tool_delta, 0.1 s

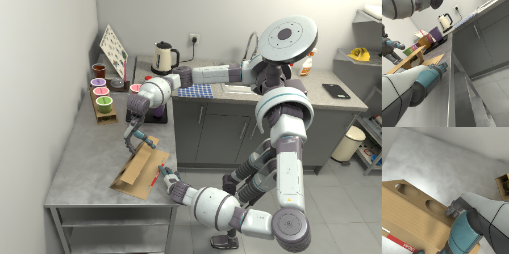R -113 976 981, 56 81 -17, -77 59 24, 112, tips 21 -6 153, 30 122 155, 5 130 154. L 47 1119 829, -8 99 15, 39 17 -91, 40, tips 72 -128 92, 38 -180 116, 7 -196 117. Base. Camera 1978, 9 63 77, 99 -14 0

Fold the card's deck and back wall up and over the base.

R500510478511500500497t500501500m501493501 L501503504494501500484t500500500i500504504m499507509 B500500500
